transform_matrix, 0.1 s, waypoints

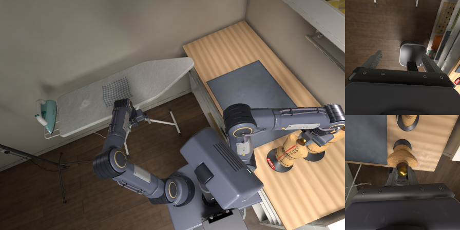R 31 -469 367, 0 0 -100, -98 -22 0, 26. L 442 222 301, 0 0 -100, 0 -100 0, 110. Base. Camera -107 17 1260, 48 1 -87, -32 -93 -19
right matrix: 0.216 -0.976 -0.001 0.031 -0.976 -0.216 0.000 -0.469 0.000 0.001 -1.000 0.367; gripper: 0.026
left matrix: 1.000 0.000 -0.001 0.442 0.000 -1.000 0.001 0.222 -0.001 -0.001 -1.000 0.301; gripper: 0.110
base: 0.000 0.000 0.000

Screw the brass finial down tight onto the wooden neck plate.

right matrix: 0.223 -0.975 -0.002 0.031 -0.975 -0.223 0.000 -0.469 -0.001 0.002 -1.000 0.367; gripper: 0.034
left matrix: 1.000 0.000 -0.001 0.442 0.000 -1.000 0.001 0.221 -0.001 -0.001 -1.000 0.301
